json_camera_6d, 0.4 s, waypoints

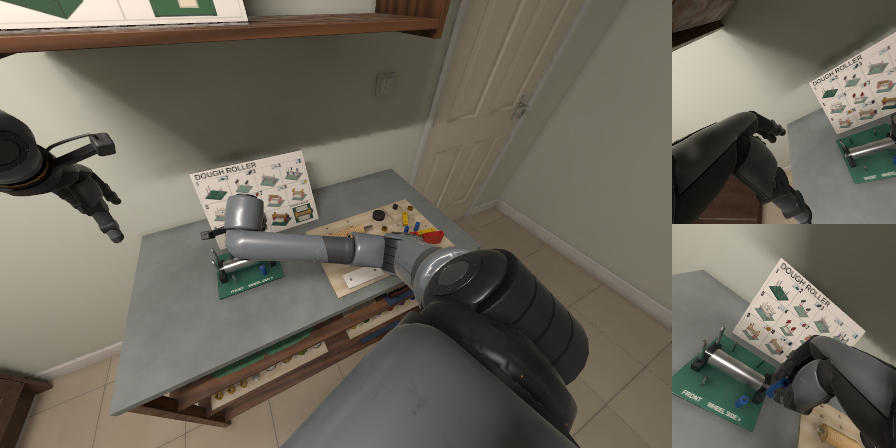R -241 47 673, 0 70 71, -33 -67 66, 7, tips 16 37 123, 25 61 124, 6 59 124, -14 43 56. L -409 -13 409, 0 70 71, 66 53 -53, 96, tips 17 13 122, 29 -106 123, 6 -107 125, -18 -107 121. Base. Head -41 45. Camera 713, 0 -70 -71
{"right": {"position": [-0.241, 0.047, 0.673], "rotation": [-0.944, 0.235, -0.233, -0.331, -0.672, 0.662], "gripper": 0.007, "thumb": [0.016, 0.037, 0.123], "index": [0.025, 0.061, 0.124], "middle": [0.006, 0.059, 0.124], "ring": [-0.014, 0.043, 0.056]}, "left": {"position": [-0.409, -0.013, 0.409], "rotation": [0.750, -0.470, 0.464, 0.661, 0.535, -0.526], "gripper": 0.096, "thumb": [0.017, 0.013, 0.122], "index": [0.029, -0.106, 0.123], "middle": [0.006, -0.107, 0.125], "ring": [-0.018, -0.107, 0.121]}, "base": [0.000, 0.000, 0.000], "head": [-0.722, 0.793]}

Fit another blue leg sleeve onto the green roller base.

{"right": {"position": [-0.334, 0.087, 0.668], "rotation": [-0.799, 0.423, -0.427, -0.601, -0.573, 0.558], "gripper": 0.000, "thumb": [0.020, 0.060, 0.113], "index": [0.024, 0.048, 0.119], "middle": [0.006, 0.047, 0.118], "ring": [-0.013, 0.042, 0.056]}, "left": {"position": [-0.409, -0.013, 0.409], "rotation": [0.751, -0.471, 0.463, 0.661, 0.535, -0.527], "gripper": 0.096, "thumb": [0.017, 0.013, 0.122], "index": [0.029, -0.106, 0.123], "middle": [0.006, -0.107, 0.125], "ring": [-0.018, -0.107, 0.121]}, "base": [0.000, 0.000, 0.000], "head": [-0.719, 0.793]}
